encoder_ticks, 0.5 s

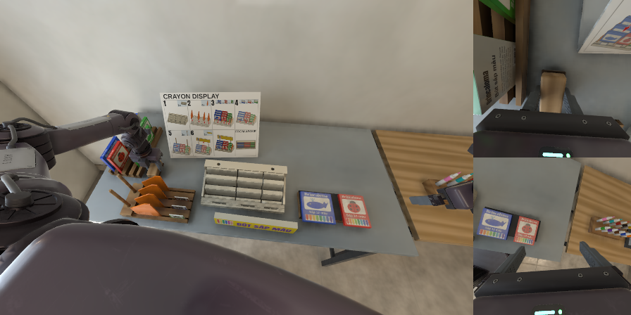R joints 61 80 -60 106 -71 -14 77, 510 -399 293, 38 0 -92, 52 -82 22, 110. L joints 46 66 -78 62 -57 -2 101, 413 529 36, 0 0 -100, 30 -95 0, 43. Torso joints 872. Base. Head 21 55. Camera 123 26 772, 53 20 -82, 36 -93 0
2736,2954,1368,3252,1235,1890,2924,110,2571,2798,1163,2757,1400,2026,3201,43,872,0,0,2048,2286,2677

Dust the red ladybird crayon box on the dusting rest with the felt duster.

2738,2953,1369,3252,1233,1891,2924,110,2666,2838,1148,2997,1298,1942,3240,33,871,0,0,2048,2286,2677
